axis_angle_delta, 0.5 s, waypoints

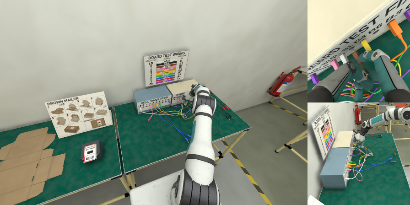R 773 -425 936, 52 1 -85, -85 -1 -52, 39, tips 0 28 100, 11 -1 143, 16 22 109, -16 22 108, -12 -1 143. Base. Camera 21 157 1732, 69 -24 -68, -32 -95 0

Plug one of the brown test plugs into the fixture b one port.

position: 0.9 0.0 0.1; rotation: -0.63 -0.77 0.12 0.1; gripper: 3.9; thumb: 0.0 0.1 0.0; index: -1.2 -0.1 -0.7; middle: 0.0 0.0 0.0; ring: 0.0 0.0 0.0; little: 1.3 0.0 -0.7
base: 0.0 0.0 0.0
